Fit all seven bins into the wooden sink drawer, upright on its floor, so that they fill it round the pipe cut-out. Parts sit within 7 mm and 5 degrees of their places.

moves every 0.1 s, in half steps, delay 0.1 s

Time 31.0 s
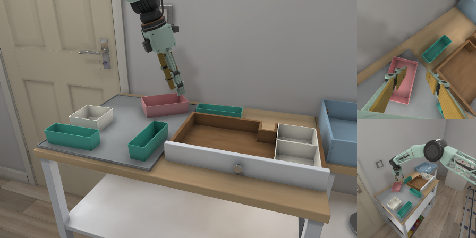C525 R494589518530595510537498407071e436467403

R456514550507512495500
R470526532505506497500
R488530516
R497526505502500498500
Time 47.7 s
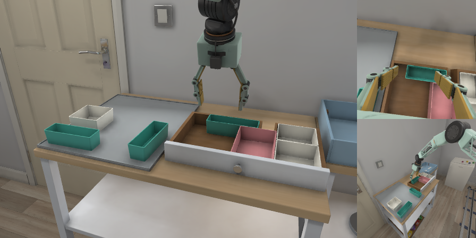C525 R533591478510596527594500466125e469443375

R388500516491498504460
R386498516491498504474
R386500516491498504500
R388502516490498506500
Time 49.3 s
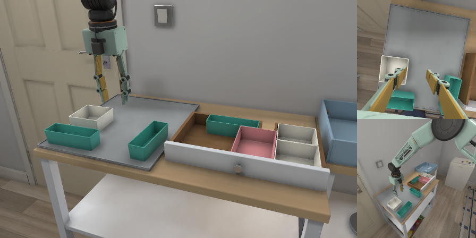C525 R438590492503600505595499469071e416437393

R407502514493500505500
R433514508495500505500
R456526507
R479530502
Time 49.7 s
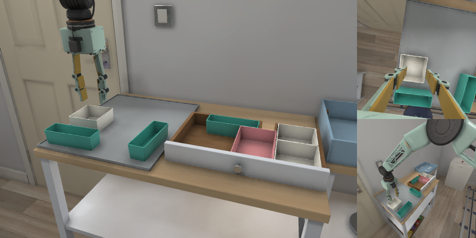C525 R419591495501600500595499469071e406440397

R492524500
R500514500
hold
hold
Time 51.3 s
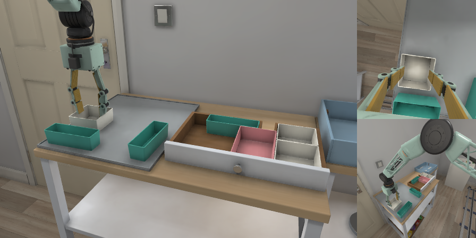C525 R416604495500600500595500470094e405448401

hold
R500498500
R500488500
R500476500
R500452500
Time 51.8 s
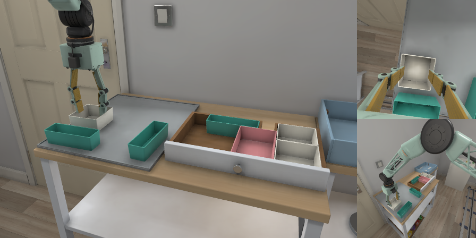C525 R416603495500600500595500470094e405448401

R502434500
R515416495
R533416489
R564440477
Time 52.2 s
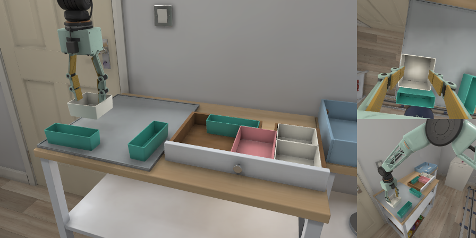C525 R418588494500600501595500470094e405440397

R590474471
R606498466
R608500465
R606498464498502500500
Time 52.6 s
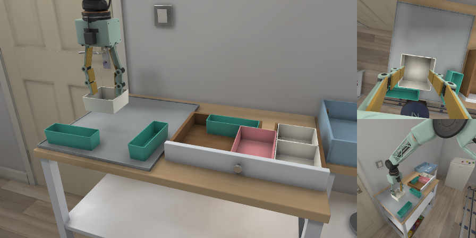C525 R437583488499600500595501470094e415434391

R606498466
R606498466
R606498466500502498500
R606498466
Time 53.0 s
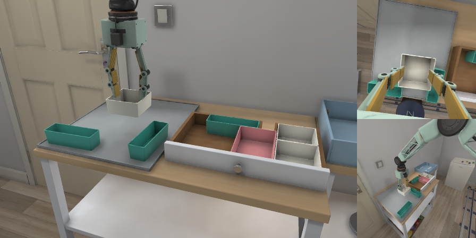C525 R459583480499600500595501469094e428433387

R604498466
R604498466
R606500464
R606500464498502498500
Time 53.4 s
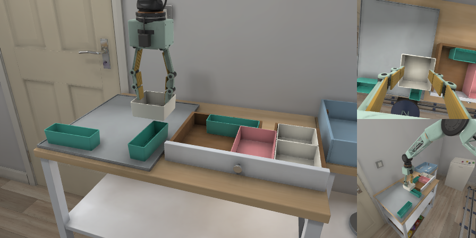C525 R481582473499600500595501468094e441433383

R606498464
R604500466
R606500466
R604500466
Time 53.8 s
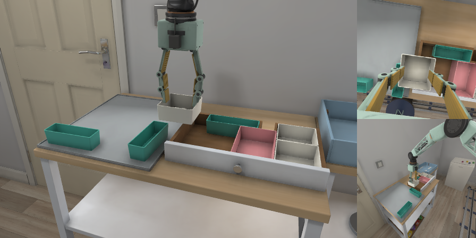C525 R504582466499600500595501468094e454436378

R604498466501502496500
R595498468
R584502473
R562514479
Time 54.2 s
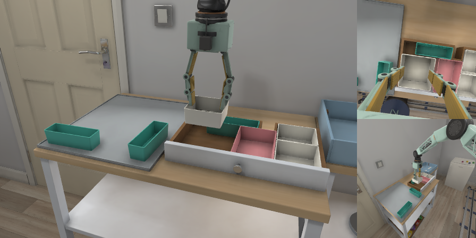C525 R525582458499600500594501467094e466439374

R540522486
R518524494
R506520499
R500514500
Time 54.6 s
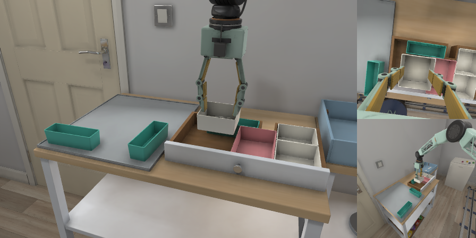C525 R532586456499600500594501467094e472443372

hold
hold
hold
hold
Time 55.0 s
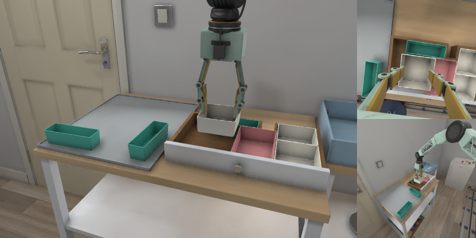C525 R532588456500600500594500467094e472444373

R500508500
R500518500
R500530500
R500536498500502500500
R500538498
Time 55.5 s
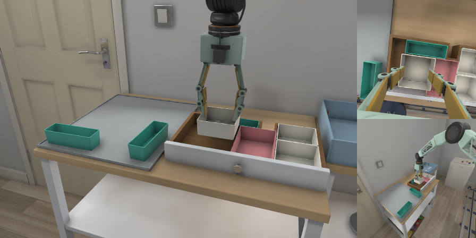C525 R532591456500600500594500467094e472446374

R500540500
R500540502
R500538500
R500528500
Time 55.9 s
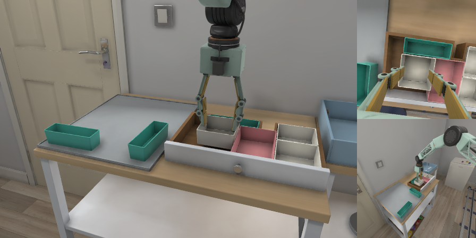C525 R532600456500600500594500466094e474451376

R500516500
R500508500
hold
R500500500
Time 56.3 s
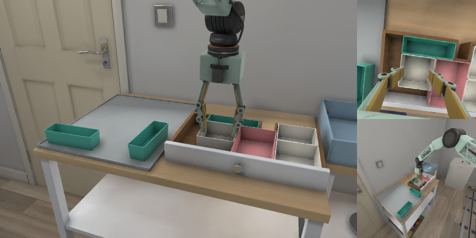C525 R532604456500600500594500466094e474453377

R500500500500500500490
R500500500500500500490
R500500500500500500490
R500500500500500500482
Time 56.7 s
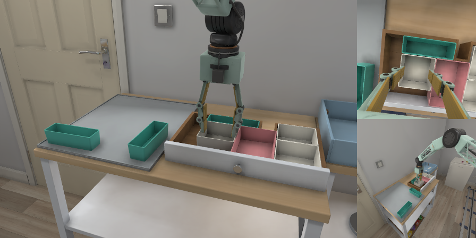C525 R532604456500600500594500466085e474453377

hold
hold
hold
hold
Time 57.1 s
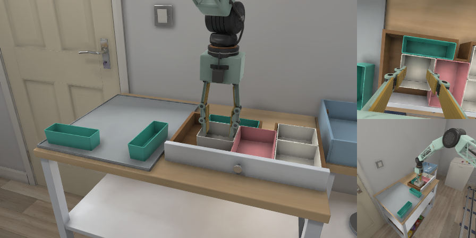C525 R532604456500600500594500466071e474453377

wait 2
R500488500
R498472500
R490446500
R477432501
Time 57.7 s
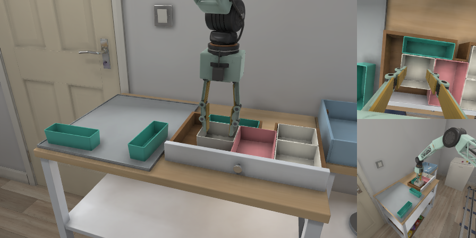C525 R532602456500600500594500466071e474451376

R442444502
R407474502498498502540
R389496502498498502540
R387498502498498500540
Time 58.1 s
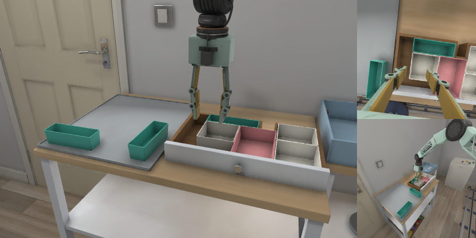C525 R521591456500600501594500466071e466440374

R387500500500500502540
R387500504500500502538
R389502502497498503500
R387500502
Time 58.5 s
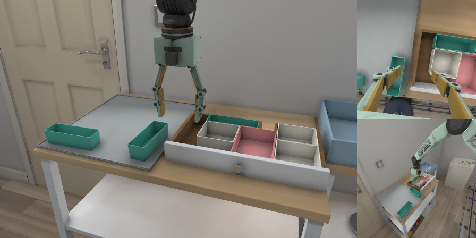C525 R497591457501600501594499467111e452431376

R389502502
R387502502
R387502502500498502500
R387502502
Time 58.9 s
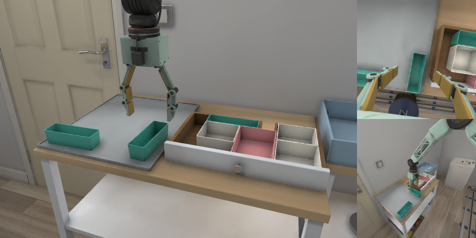C525 R473591457501600500595499468129e439426378

R389500502
R389502502
R389504502499498504500
R389500504
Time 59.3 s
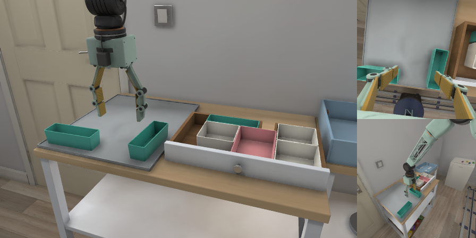C525 R450592458502600501595499468129e425421379

R389500502
R389500502
R395502501
R407506502499498504500
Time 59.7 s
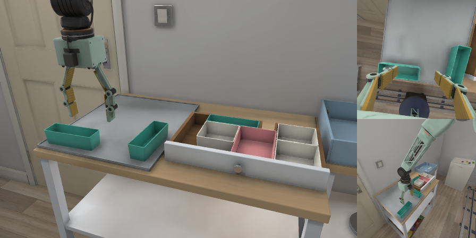C525 R426592458502600501595499469129e411419381

R432516501
R457526501
R479530502
R494524501
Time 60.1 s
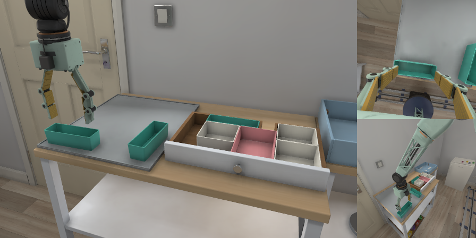C525 R411595459501600500595499470129e402420383

R500512500500500502500
hold
R500502500
hold
